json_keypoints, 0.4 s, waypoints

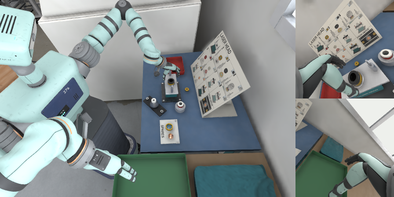R 480 -139 351, 0 0 -100, 100 0 0, 81, tips 13 -10 103, 18 89 104, 3 90 105. L 448 411 146, 0 0 -100, -78 -63 1, 70, tips 12 2 105, 18 -80 105, 3 -80 105. Base. Camera 636 -160 801, -32 48 -82, 91 41 -11
{"right": {"points": [480.5, -138.9, 470.8, 429.8, -138.9, 351.0, 530.4, -138.9, 350.7], "thumb": [12.6, -10.3, 103.3], "index": [17.8, 89.0, 104.3], "middle": [3.4, 89.6, 105.3]}, "left": {"points": [448.2, 411.2, 265.8, 413.0, 382.6, 146.1, 482.8, 438.6, 145.6], "thumb": [12.2, 1.8, 104.6], "index": [17.5, -80.2, 105.2], "middle": [3.1, -80.5, 105.1]}, "base": [0.0, 0.0, 0.000]}

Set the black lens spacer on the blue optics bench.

{"right": {"points": [480.3, -138.7, 470.9, 429.6, -138.8, 351.1, 530.2, -138.8, 350.8]}, "left": {"points": [448.8, 411.1, 261.6, 417.0, 385.7, 141.9, 479.7, 435.2, 141.3], "thumb": [12.2, -3.2, 104.6], "index": [17.6, -74.2, 105.2], "middle": [3.1, -75.5, 105.1]}}
